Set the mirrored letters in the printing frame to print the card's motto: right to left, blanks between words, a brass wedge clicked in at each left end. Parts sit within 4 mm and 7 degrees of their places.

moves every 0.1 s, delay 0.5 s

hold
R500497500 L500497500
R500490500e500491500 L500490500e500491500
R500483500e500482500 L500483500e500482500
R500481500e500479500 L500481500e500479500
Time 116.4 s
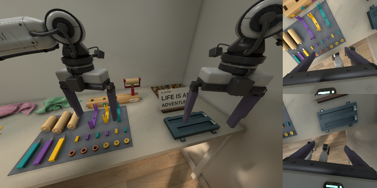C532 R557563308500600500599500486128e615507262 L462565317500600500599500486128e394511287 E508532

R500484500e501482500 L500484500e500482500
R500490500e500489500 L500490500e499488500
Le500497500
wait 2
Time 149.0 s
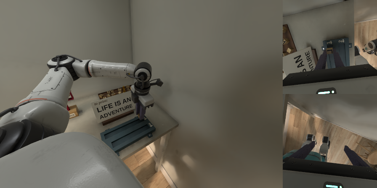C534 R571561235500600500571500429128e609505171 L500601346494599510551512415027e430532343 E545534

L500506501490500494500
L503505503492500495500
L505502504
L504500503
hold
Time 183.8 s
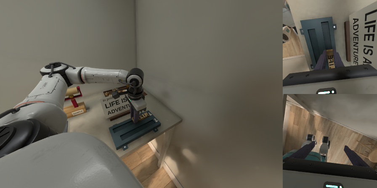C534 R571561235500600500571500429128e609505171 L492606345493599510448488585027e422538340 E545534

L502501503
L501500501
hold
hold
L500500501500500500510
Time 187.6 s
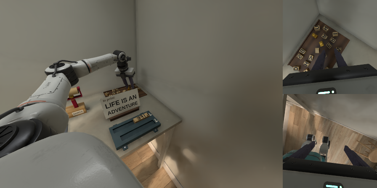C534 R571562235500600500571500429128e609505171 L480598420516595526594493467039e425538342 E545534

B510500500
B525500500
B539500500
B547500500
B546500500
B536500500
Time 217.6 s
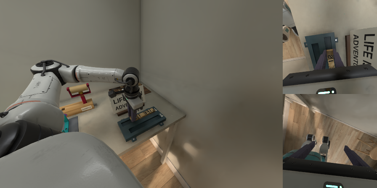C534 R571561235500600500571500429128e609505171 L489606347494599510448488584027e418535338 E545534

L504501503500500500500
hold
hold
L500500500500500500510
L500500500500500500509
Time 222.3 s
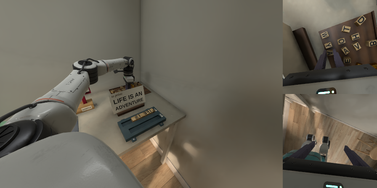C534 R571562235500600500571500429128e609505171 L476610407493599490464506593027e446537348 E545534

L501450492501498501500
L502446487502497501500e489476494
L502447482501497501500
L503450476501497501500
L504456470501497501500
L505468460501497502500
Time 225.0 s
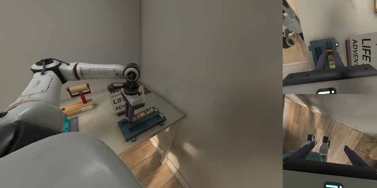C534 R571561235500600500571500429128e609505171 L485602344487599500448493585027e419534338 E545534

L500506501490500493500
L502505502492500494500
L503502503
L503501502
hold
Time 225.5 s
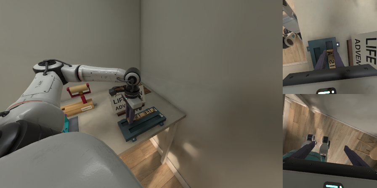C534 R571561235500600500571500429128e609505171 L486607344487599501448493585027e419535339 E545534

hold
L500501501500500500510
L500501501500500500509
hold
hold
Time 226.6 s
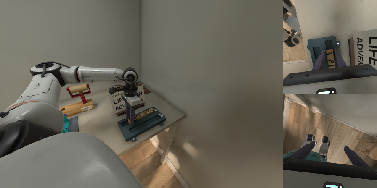C534 R571561235500600500571500429128e609505171 L486609345494599491448505586037e417537337 E545534

L507454530503493497503e504485501
L508454536503492496500
L508457540504492497500
L509461545504492497500
L511467549504492497500
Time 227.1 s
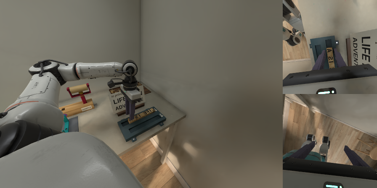C534 R571561235500600500571500429128e609505171 L487601346494599491447505585036e417535337 E545534

L511475553505492497500
L511483557505492497500
L511491559505492497500e531487507
L512499560505493497500e536489507
L512507560506493498500
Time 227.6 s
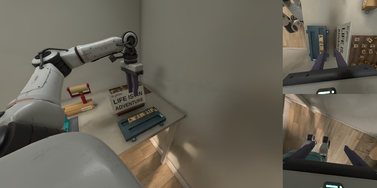C534 R571562235500600500571500429128e609505171 L491575369503600497434504575039e423527339 E545534

L511518557506492498500
L509532551506492498500
L507543543507492498500
L506550534507492498500
L504550525506493498500
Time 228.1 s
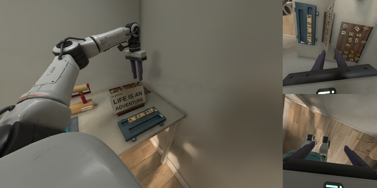C534 R571561235500600500571500429128e609505171 L498568401509600505424503565039e440520344 E545534

L502541517504495499500
L501528510503497499500
L501513505
L500504501501499500500
L500501500
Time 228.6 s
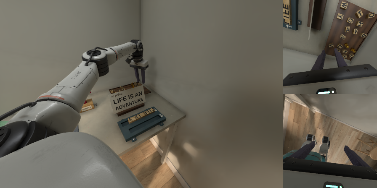C534 R571561235500600500571500429128e609505171 L502588424511598515415501553039e459528347 E545534

hold
hold
hold
L500512500
L500523500
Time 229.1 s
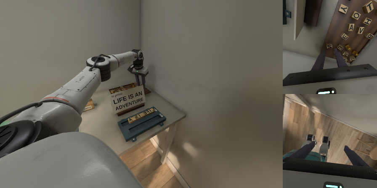C534 R571561235500600500571500429128e609505171 L503598427511597519413500549039e460534348 E545534

L500525500
L500520500
L500513500
L500508500500500500461
hold
hold
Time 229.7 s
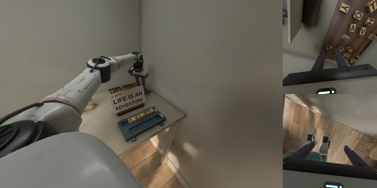C534 R571561235500600500571500429128e609505171 L503602428511597519413500549039e459536348 E545534

hold
hold
hold
hold
hold
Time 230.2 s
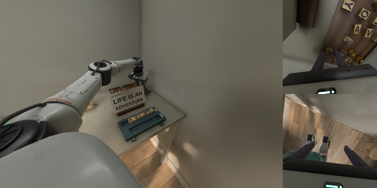C534 R571561235500600500571500429128e609505171 L502610428511597519413500549039e459539348 E545534

L500486500
L500471499500502500500
L500464494500515500500
L499464489499528500500
L498464485499534499500
L498465481499535499500
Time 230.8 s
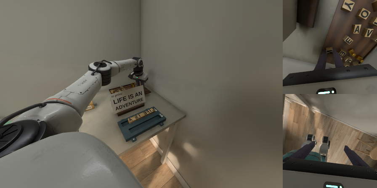C534 R571561235500600500571500429128e609505171 L502610427511598519413500549027e459539348 E545534

L497466478498535500500
L497466478498536500500
L497467477499536500500
L495469475499535500500
L493476470498535500500
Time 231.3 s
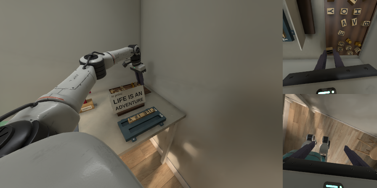C534 R571561235500600500571500429128e609505171 L502590422519597513441501581027e455531348 E545534

L492485464498535501500e483493497
L490492461499535501500e476495497
L489496459498536501500
L490500459498536501500
L490502460498535501500
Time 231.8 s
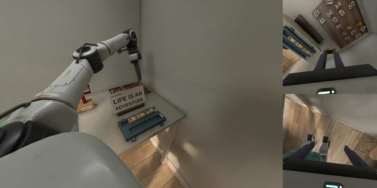C534 R571561235500600500571500429128e609505171 L500571409522597496506503600027e453525347 E545534

L489506461498535501500
L489510462499535501500
L490515463499535501500
L490519465499535502500
L490522467499535502500
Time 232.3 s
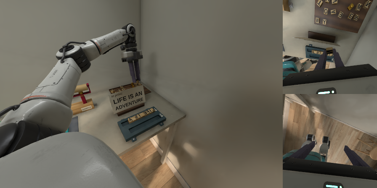C534 R571561235500600500571500429128e609505171 L494568387512598482568505573027e441523345 E545534

L491523469499535501500
L491524471499535501500e490505497
L491525472499535502500
L491526473500535502500
L492526473500535501500
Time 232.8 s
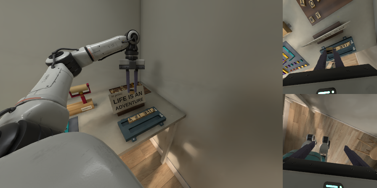C534 R571561235500600500571500429128e609505171 L488575367495598479599508514027e431528343 E545534

L492525474500534501500
L493525476500532501500
L495523483500524500500
L498519490500515500500
L499512496500507500500
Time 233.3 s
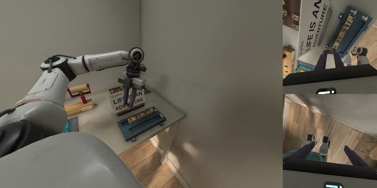C534 R571562235500600500571500429128e609505171 L483590351480597488585511448027e425533341 E545534

hold
L500501500
hold
hold
hold
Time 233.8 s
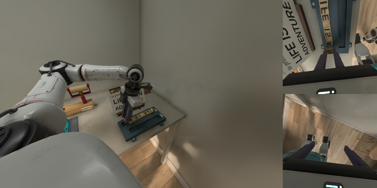C534 R571562235500600500571500429128e609505171 L481601341475597498553512416027e422536340 E545534

L499507501
L499514502
L500512500
L501506497499501500500
L501504498494501496500
L501505501490500493500
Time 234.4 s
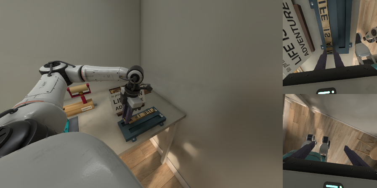C534 R571562235500600500571500429128e609505171 L481603341476597499552512415027e422537340 E545534

L502505502492500495500
L503503503
L503501502
hold
hold
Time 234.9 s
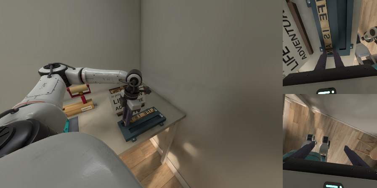C534 R571562235500600500571500429128e609505171 L481608341479598493552505415027e421538340 E545534

L500500500500500500510
L500500500500500500509
hold
hold
L500498500
L500486500
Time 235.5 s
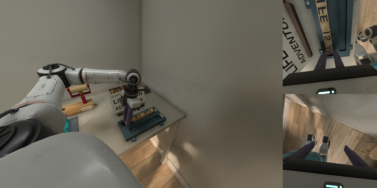C534 R571562235500600500571500429128e609505171 L482609342481598489552500415027e420539339 E545534

L499473502500497500500
L497464509501484499500
L495459516502470498497e490491493
L493459521502464498500e491493494
L492460525502464498500e494497496
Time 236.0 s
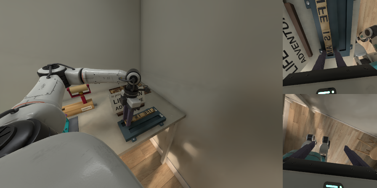C534 R571562235500600500571500429128e609505171 L482608342481598489552500414036e420539339 E545534

L491463529502466499500e498495498
L490466532503466500500
L488471535503466500500
L486478540503466500500
L485488544504466500500e502492500
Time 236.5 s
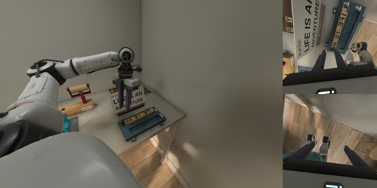C534 R571561235500600500571500429128e609505171 L480588349489598486580500441036e416536337 E545534

L485498546504466501500
L484508546503466502500
L484517545503465502500
L485523543504465502500
L486527541504466503500
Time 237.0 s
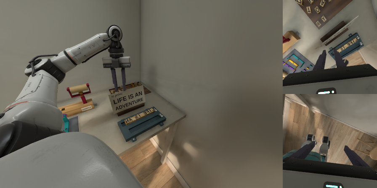C534 R571561235500600500571500429128e609505171 L472570370502599487599499510033e416533336 E545534

L486530539503466503500
L486532537503466503500
L486533536502466503500
L488533534502468503500
L491529526502476503500
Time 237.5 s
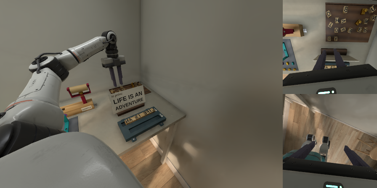C534 R571561235500600500571500429128e609505171 L464577394505600495571500571033e419532338 E545534

L494522517502484502500
L497512508501492501500
hold
hold
hold
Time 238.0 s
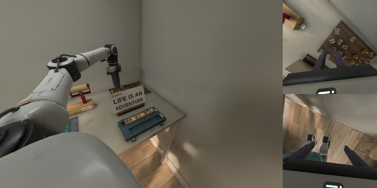C534 R571561235500600500571500429128e609505171 L457593412502600499520501598033e429533343 E545534

B501500500
B508500500
B522500500
B537500500
L502502502 B548500501
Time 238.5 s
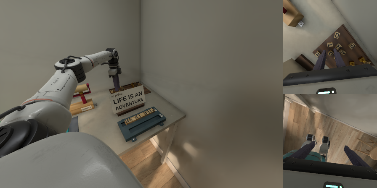C534 R571561235500600500571500429128e609505171 L455599416500600500505500600033e433535344 E545534

B554500501
B554500500
B549500500
B539500501
B526500501
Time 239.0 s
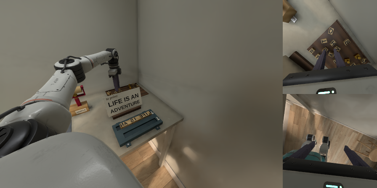C534 R571561235500600500571500429128e607505169 L455598416501600500505500600033e431535343 E545534

B511500500
hold
hold
hold
hold
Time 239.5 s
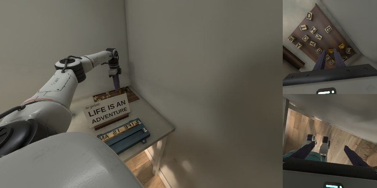C534 R571562235500600500571500429128e607505170 L455599416500600500505500600033e432535343 E545534

hold
hold
L501510499500501500500
L502520499500502500500
L501522499
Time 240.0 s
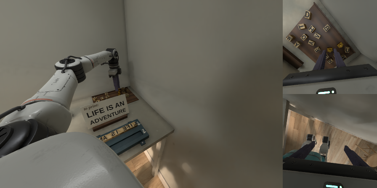C534 R571561235500600500571500429128e609505171 L455599416500600500505500600033e433535344 E545534

L501519500
L500513500
L500507500500500500467
L500503500
hold
L500500500
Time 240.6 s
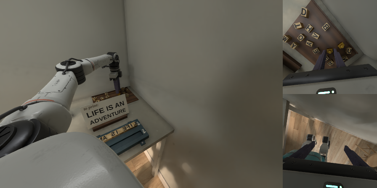C534 R571561235500600500571500429128e609505171 L456605416500600500507500600033e432537344 E545534

hold
hold
hold
hold
L500486500
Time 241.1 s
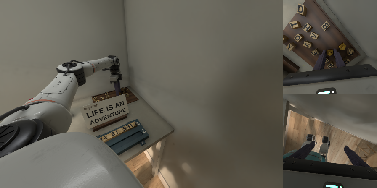C534 R571561235500600500571500429128e609505171 L456609416500600500507500600025e432538345 E545534

L501471498500499500500
L507460488501496500500
L514456477501493500500
L519457469501491500500
L521462466501490500500
L518471471501492500500
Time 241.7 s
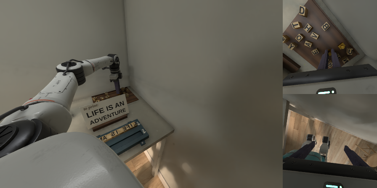C534 R571561235500600500571500429128e609505171 L456605416500600500506500600013e432538344 E545534

L513480479500495500500
L507491489
L502498497499499500500
hold
L500500500
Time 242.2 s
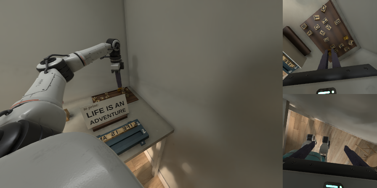C534 R571561235500600500571500429128e609505171 L464585404500600504493496600013e423533340 E545534

B499500500
B493500500
B482500500
B469500500
B457500500
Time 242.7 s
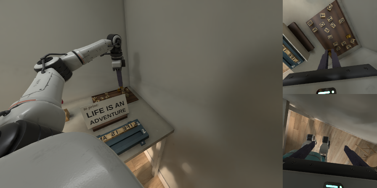C534 R571561235500600500571500429128e609505171 L467579398500600503488496599013e422532339 E545534

B449500500
B443500500
B440500500
B439500500
B441500500
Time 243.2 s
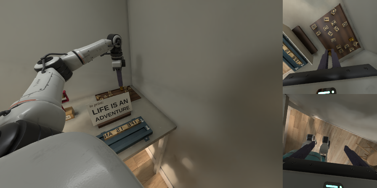C534 R571561235500600500571500429128e610505173 L467579398499600503488497599013e423532341 E545534

B446500500
B453500500
B463500500
B474500500
B487500500
